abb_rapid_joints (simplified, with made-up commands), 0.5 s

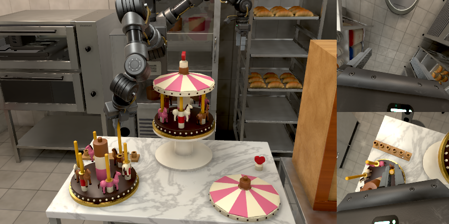R joints 15 130 -95 96 -44 53 120, -56 -660 214, -23 45 -86, 89 46 0, 11. L joints 131 -10 -115 70 -75 48 168, 527 -25 362, 0 0 -100, 0 100 0, 110. Torso joints 825. Base. Camera 138 -1786 755, 0 92 -40, 100 -1 -2
T_ROB_R: MoveAbsJ [14.5,130.2,-94.7,96.1,-44.0,53.4,120.4], v10, fine, tool0;
T_ROB_R: g_MoveTo 11.0;
T_ROB_L: MoveAbsJ [130.7,-10.0,-114.8,70.0,-74.6,48.3,167.6], v10, fine, tool0;
T_ROB_L: g_MoveTo 110.0;
Set_torso [825.0];
Set_base [0.0,0.0,0.0];

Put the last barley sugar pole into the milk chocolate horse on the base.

T_ROB_R: MoveAbsJ [13.4,129.7,-94.5,95.2,-43.8,53.0,118.6], v20, fine, tool0;
T_ROB_R: g_MoveTo 8.3;
Set_base [0.1,0.0,0.0];
